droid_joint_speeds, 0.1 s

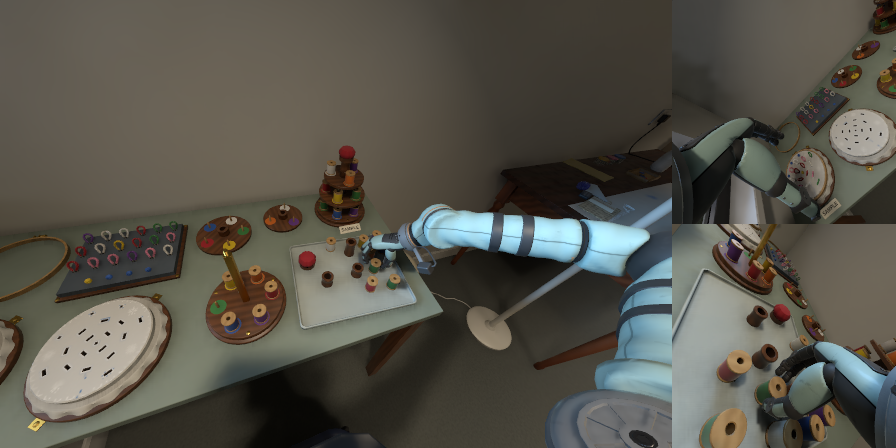R joints 55 90 -59 116 96 -38 6, 488 -282 41, 0 1 -100, 71 71 0, 32, tips 12 17 105, 20 61 106, 5 61 106. L joints -35 86 89 121 136 -110 59, 349 438 339, -1 0 -100, -100 0 1, 81, tips 13 10 103, 18 -89 104, 3 -90 105. Torso joints 148. Base. Head -20 31. Camera 210 -30 519, 65 -29 -71, -33 -94 9

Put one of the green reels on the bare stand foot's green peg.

[-0.04, -0.05, -0.02, -0.04, -0.08, 0.04, 0.00, 0.74, 0.000, 0.016, 0.000, 0.000, -0.027, 0.000, 0.000, -0.022, 0.000, 0.00, 0.00, 0.00, 0.00, 0.00, 0.00, 0.00, 0.00, 0.000, 0.000, 0.000, 0.000, 0.000, 0.000, 0.000, 0.000, 0.000, 0.000, 0.000, 0.000, 0.00, 0.00, 0.00]
